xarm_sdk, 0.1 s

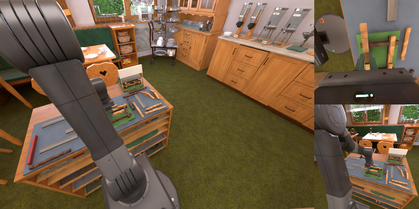R 444 -32 865, 0 1 -100, 100 -1 0, 15. Base. Camera -100 -44 1402, 61 -38 -70, -53 -85 0
arm.set_servo_cartesian([444.0, -31.7, 865.1, 179.9, -0.7, 89.2])
arm.set_gripper_position(115)
base.move(0.0, 0.0, 0.0)

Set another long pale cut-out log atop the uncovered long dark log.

arm.set_servo_cartesian([447.5, -70.3, 846.6, 179.9, -0.1, 89.3])
arm.set_gripper_position(68)
base.move(-0.1, 0.1, 0.0)
